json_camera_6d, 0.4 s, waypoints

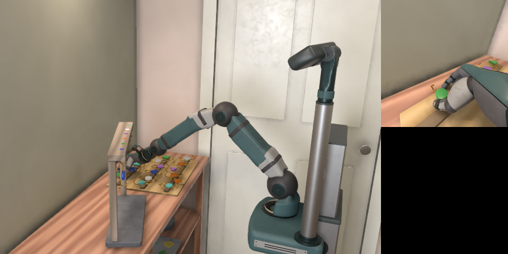R -318 209 1901, -62 78 -2, -37 -27 89, 21, tips 16 22 124, 15 71 126, 6 43 74. Base. Camera 798, 3 -95 -30
{"arm": {"position": [-0.318, 0.209, 1.901], "rotation": [-0.691, -0.562, -0.455, -0.367, -0.270, 0.890], "gripper": 0.021, "thumb": [0.016, 0.022, 0.124], "index": [0.015, 0.071, 0.126], "middle": [0.006, 0.043, 0.074]}, "base": [0.000, 0.000, 0.000]}

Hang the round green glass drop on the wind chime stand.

{"arm": {"position": [-0.318, 0.213, 1.901], "rotation": [-0.690, -0.563, -0.456, -0.367, -0.271, 0.890], "gripper": 0.014, "thumb": [0.016, 0.025, 0.124], "index": [0.015, 0.066, 0.125], "middle": [0.006, 0.044, 0.074]}, "base": [0.000, 0.000, 0.000]}
